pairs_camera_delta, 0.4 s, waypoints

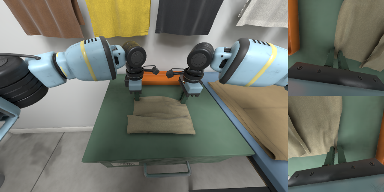R 185 18 461, 1 70 71, -3 -71 70, 11. L -33 5 473, 1 70 71, 2 71 -70, 14. Base. Head 0 45. Camera 1151, 0 -71 -71

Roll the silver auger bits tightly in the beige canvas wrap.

R: position x=+2 y=+3 z=+0 rotation rx=-0.7 ry=-0.1 rz=+0.1 grip=-5 | L: position x=+0 y=+4 z=+1 rotation rx=-0.5 ry=+0.3 rz=+0.3 grip=-6 | base forward=+0 left=+0 turn_left=+0.0 | head pan=-0.1 tilt=-0.2
